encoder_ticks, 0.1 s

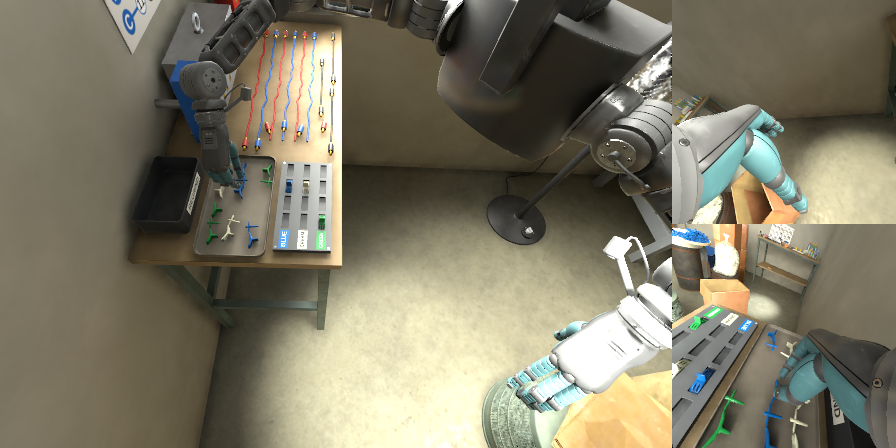R joints 94 58 -105 85 121 -51 -28, 590 -271 61, -18 14 -97, 70 72 -2, 6, tips 15 32 125, 16 62 125, 6 44 74, -10 40 66. L joints -10 71 33 132 70 -87 30, 424 393 187, 0 0 -100, -100 0 0, 96, tips 15 12 123, 21 -106 124, 4 -106 125, -13 -107 122. Torso joints 254. Camera 731 234 700, -35 -36 -87, -78 62 5
3120,2706,858,3010,3429,1465,1734,6,15,32,125,16,62,125,6,44,74,-10,40,66,1935,2850,2420,3554,2840,1053,2390,96,15,12,123,21,-106,124,4,-106,125,-13,-107,122,254

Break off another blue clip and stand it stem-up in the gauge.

3113,2696,847,2988,3422,1493,1691,6,15,31,125,16,62,126,6,44,73,-10,40,66,1935,2850,2421,3554,2841,1052,2390,96,15,12,123,21,-106,124,4,-106,125,-13,-107,122,254
